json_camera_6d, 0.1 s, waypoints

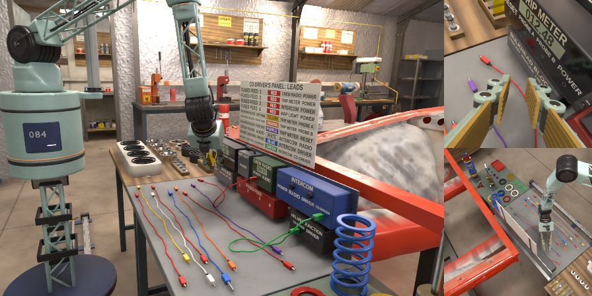R -33 69 1297, 12 59 80, 98 5 -19, 28. Camera 483, 1 -97 -23
{"arm": {"position": [-0.033, 0.069, 1.297], "rotation": [0.150, -0.804, 0.575, 0.981, 0.051, -0.186], "gripper": 0.028}}

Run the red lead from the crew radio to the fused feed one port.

{"arm": {"position": [-0.067, 0.074, 1.369], "rotation": [-0.077, -0.791, 0.607, 0.993, -0.009, 0.114], "gripper": 0.028}}
